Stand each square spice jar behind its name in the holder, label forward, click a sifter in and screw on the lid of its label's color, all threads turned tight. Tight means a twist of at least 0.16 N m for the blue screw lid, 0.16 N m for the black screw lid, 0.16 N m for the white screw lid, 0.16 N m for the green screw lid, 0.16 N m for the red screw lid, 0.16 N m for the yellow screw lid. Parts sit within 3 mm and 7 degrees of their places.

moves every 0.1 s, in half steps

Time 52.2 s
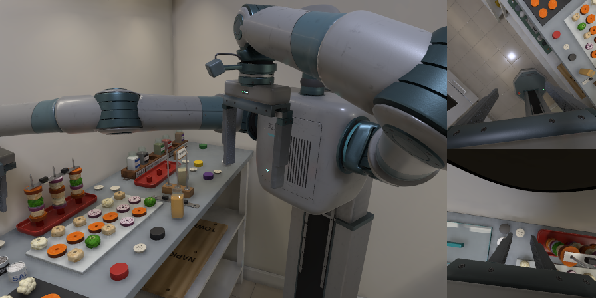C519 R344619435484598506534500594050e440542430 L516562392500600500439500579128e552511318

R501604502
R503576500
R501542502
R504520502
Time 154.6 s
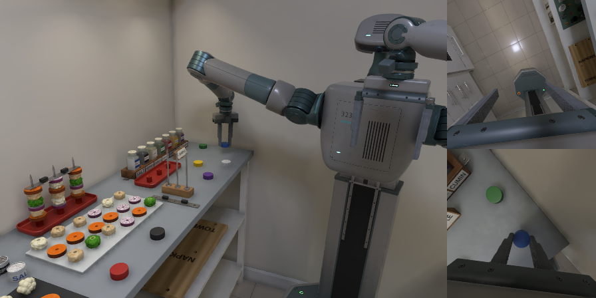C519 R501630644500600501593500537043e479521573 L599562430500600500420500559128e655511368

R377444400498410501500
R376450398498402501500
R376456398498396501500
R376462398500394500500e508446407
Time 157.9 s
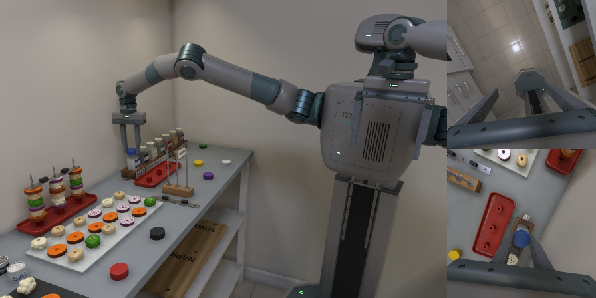C519 R404616565500600500400500509043e474517527 L599562430500600500420500559128e655511368

R506508501501584502500e492526476
R503502500500616500500e492532473
R503502500500632500500
R503502500500638500500e491538472
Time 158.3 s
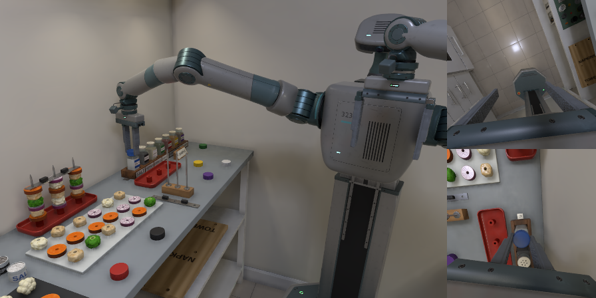C519 R404616565500600500423500564043e473520523 L600562430500600500420500559128e655511368

R503502500500642500500
R503502500500642500500
R503502500500642500500e493536478
R503502500500642500500
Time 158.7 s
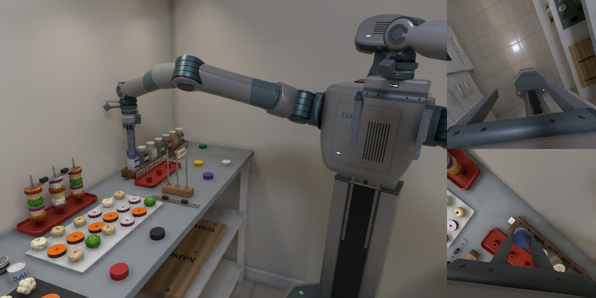C519 R404616564500600500489500599043e472526519 L599562430500600500420500559128e654511368

R503502500500642500500
R503502500500642500500e494534482
R503502500500640500500
R503502500500642500500
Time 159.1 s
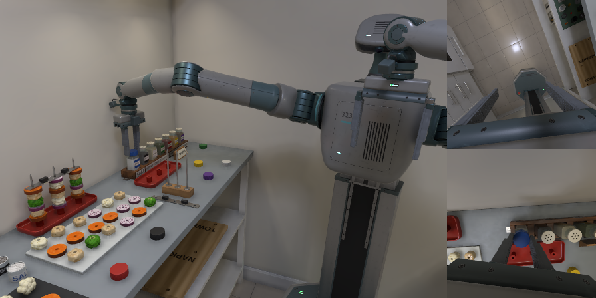C519 R404616564500600500554500584043e471530516 L599562430500600500420500560128e654511368

R504502502500642500500e496530488
R506502501500642500500
R506502501500642500500
R504502499500642500500e497526490
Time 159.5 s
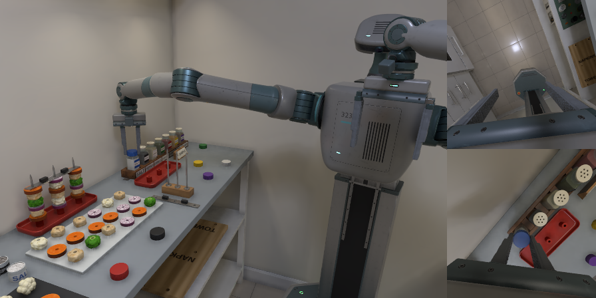C519 R404616564500600500599500514043e471534514 L599562430500600500420500559128e654511368

R504502499500638500500
R504502499500624500500
R504502499500604500510
R506502501500570500508
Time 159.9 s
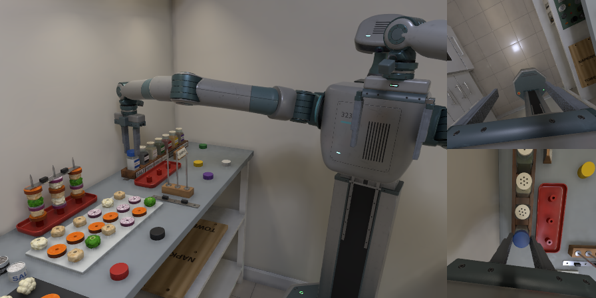C519 R404617564500600500587500450052e470538512 L599562430500600500420500560128e654511368

hold
R503498500500516500500
R503496500500498500500
R503496500500458500500e500488507
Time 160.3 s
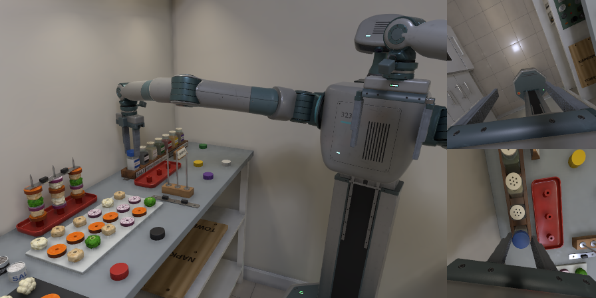C519 R404617564500600500582500443051e470539512 L599562430500600500420500559128e655511368

R503496500500414500500
R503496500500380500500
R503496500500362500500e502482509
R503496500500358500500
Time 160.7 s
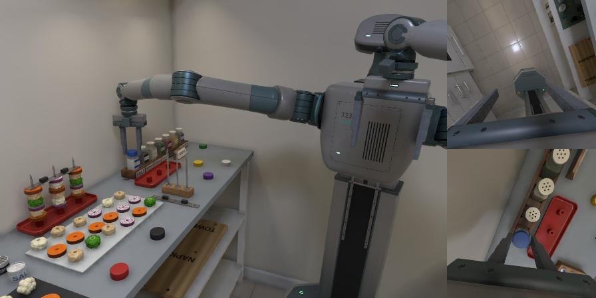C519 R404617564500600500600500492051e471536513 L599562430500600500420500559128e655511368

R503496500500356500500e503478510
R503498500500356500500
R503496500500354500500e502476513
R503498500500354500500
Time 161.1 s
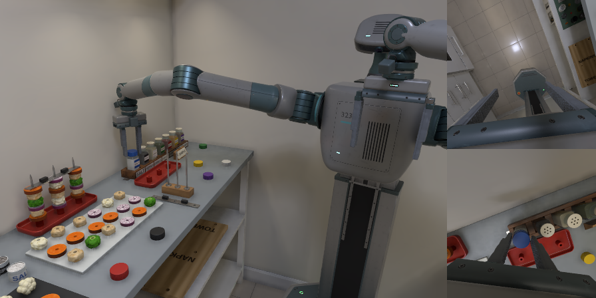C519 R404617564500600500569500572051e471532515 L599562430500600500420500560128e655511368

R503496500500354500500e503474518
R503498500500356500500
R503496500500356500500e504474519
R503496500500356500500
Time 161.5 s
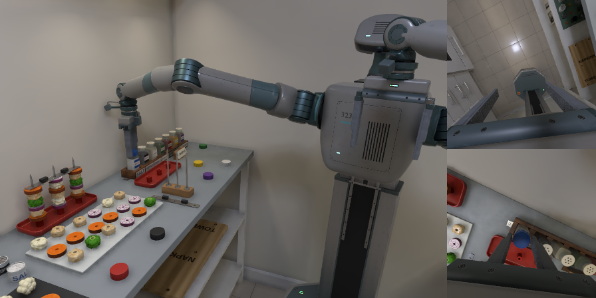C519 R404617564500600500497500600051e472528517 L599562430500600500420500560128e655511368

R503496500500358500500e504474522
R504496499500372500500
R504496499500392500500
R503496500501428502500
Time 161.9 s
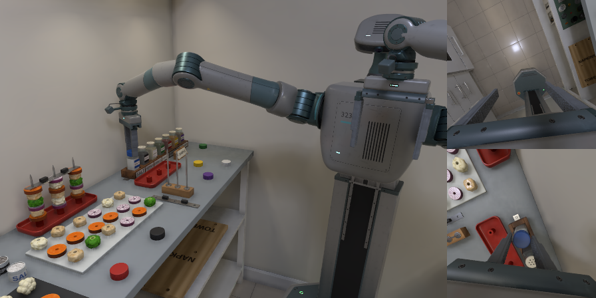C519 R404617564500600500434500575051e472524521 L599562430500600500420500559128e655511368

hold
R503498500500484500500
R503498500500496500487
hold
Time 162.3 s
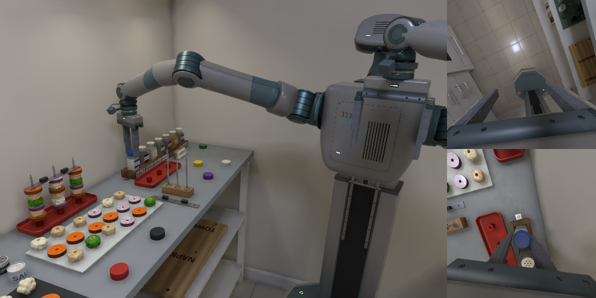C519 R404617564500600500426500568044e472523521 L599562430500600500420500559128e655511368

hold
hold
R503496500500506500500
R503496500500540500492e498508497
R503496500500580500500
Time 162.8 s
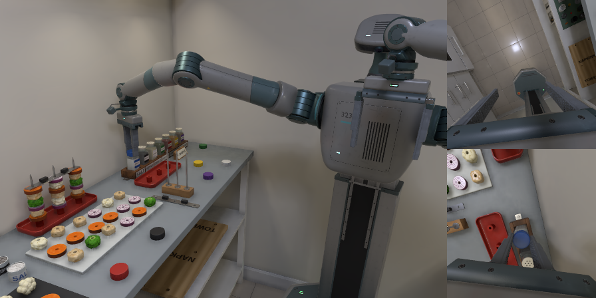C519 R404617564500600500430500571044e472523521 L599562430500600500420500559128e655511368

R503498500500614500500
R503498500501628502500e496528478
R503498500501634502500
R503498500501636502500
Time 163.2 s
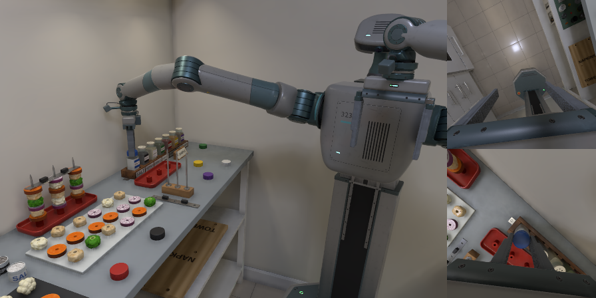C519 R404617564500600500478500598044e472527518 L599562430500600500420500559128e655511368

R504498502500636500500e496534481
R504498502500634500500
R504498502500628500500e496528488
R504498502502618499500
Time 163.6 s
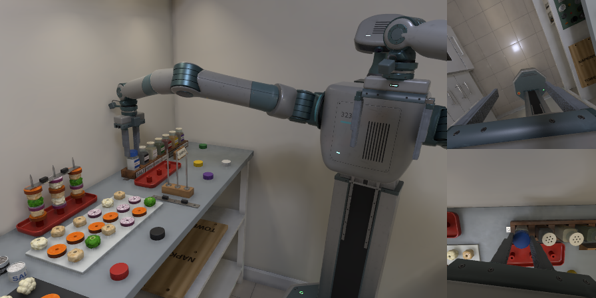C519 R404617564500600499557501582044e471531515 L599562430500600500420500559128e655511368

R504498502502602499500
R506498501502586499500
R506498501502576499500e496516495
R506498501502570499500
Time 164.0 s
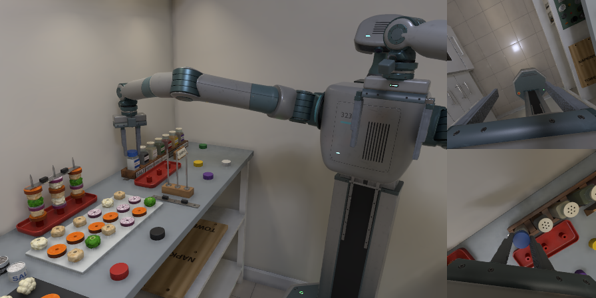C519 R404618564499600500590501543044e471534514 L599562430500600500420500559128e655511368

R506496501500568500500
R506496501500568500500
R506498501500568497500
R506498501500568497500
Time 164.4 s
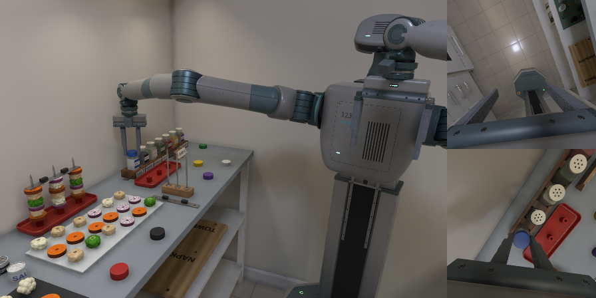C519 R404618564499600500599501511044e471536513 L599562430500600500420500560128e655511368

R506498501500568497500e498512501
R506498501499564498500
R506496501499548498500
hold
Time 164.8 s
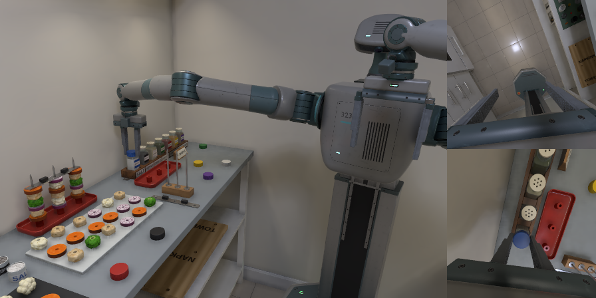C519 R404618564499600500596501473044e471537513 L599562430500600500420500560128e655511368

hold
hold
hold
hold
R506496501500502497510
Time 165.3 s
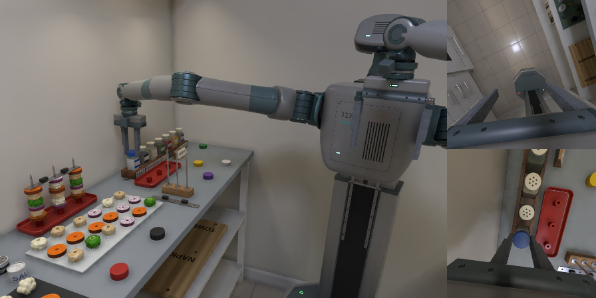C519 R404618564499600500595501468044e471537512 L599562430500600500420500559128e655511368

R506496501500502497509
hold
hold
R502486499
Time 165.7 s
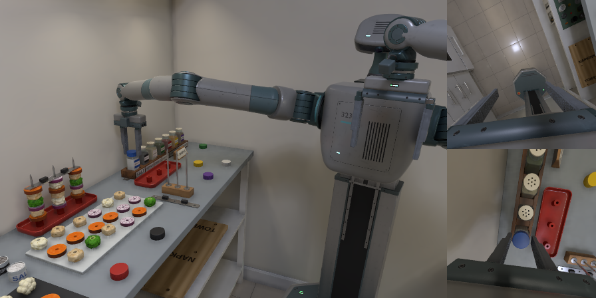C519 R404617565500600500595500467053e470537513 L600562430500600500420500560128e655511368

R503466498500498500500
R508446481500490500500
R521434454498480501500
R537444420498464501500
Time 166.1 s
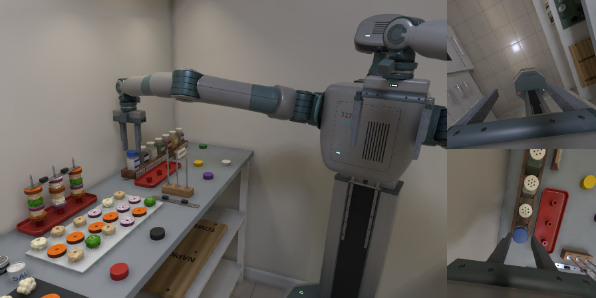C519 R404613563500600500595500470053e472534510 L599562431500600500420500559128e655511368

R552468389500446500500e546458391
R562496366500430500500e555468374
R566516358502416499500e563478370
R569526356502408499503e568484374
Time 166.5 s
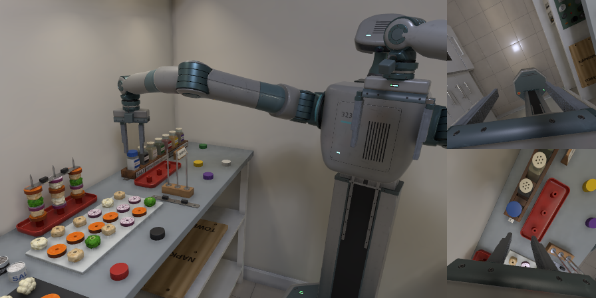C519 R413609543499600500600501505053e480527492 L600562430500600500420500559128e655511368

R569530356502402499500e571488382
R568532354500400500500e576484391
R568532354499398498500e577486400
R570534353499400498500e580494403
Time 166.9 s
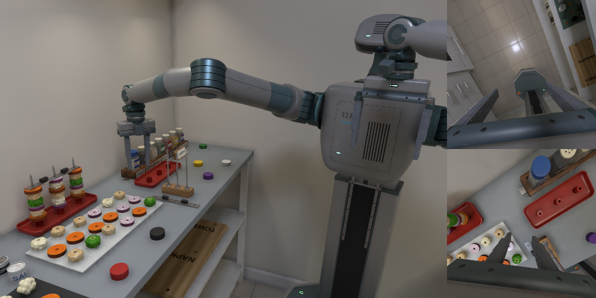C519 R423614520499600500583501556056e492524474 L599562430500600500420500560128e654511368

R570534353500402497500e582496409
R568534354502408499503e582500413
R568534354500414500500e584502419
R568532354500426500500e585508424
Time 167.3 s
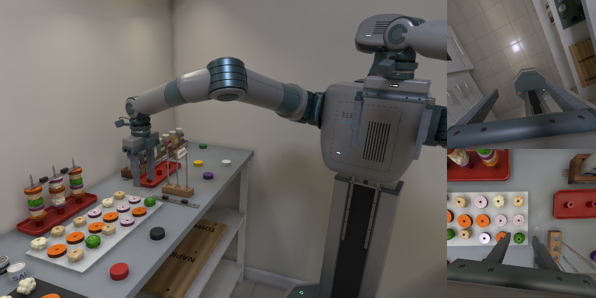C519 R434620496500600500544500590059e505523460 L599562430500600500420500560128e654511368

R568532354500442500500e585518426
R566534355499462498500e584522432
R566534355e584530435
R562534363e577534442
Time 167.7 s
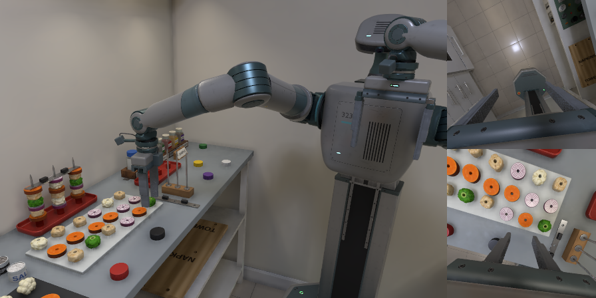C519 R444626473500600500519500598059e519526448 L600562430500600500420500559128e654511369

R556534375500496500500e568534451
R547530400
R536528425
R522522453
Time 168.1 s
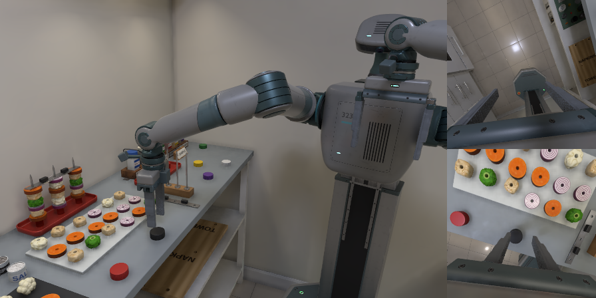C519 R452631455500600501517499598059e530530441 L600562430500600500420500560128e654511369

hold
hold
R502500499
hold
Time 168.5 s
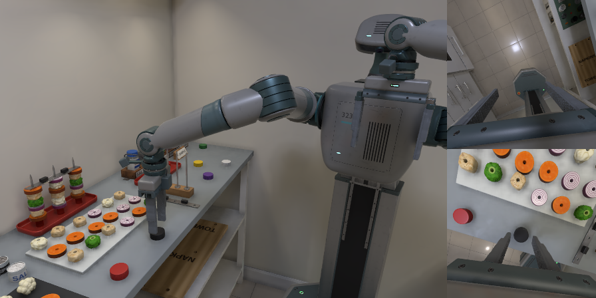C519 R454633452500600500518500598059e532532440 L600562430500600500420500560128e654511369

hold
hold
hold
R500498503
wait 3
R500512503
R498522501
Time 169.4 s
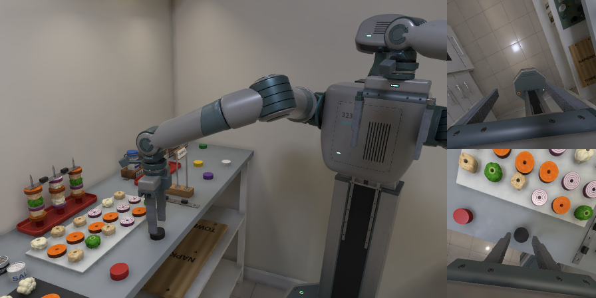C519 R454633452500600500517500598059e531532440 L600562430500600500420500559128e654511368

R498532501
R500532500
R501528502
R501522502
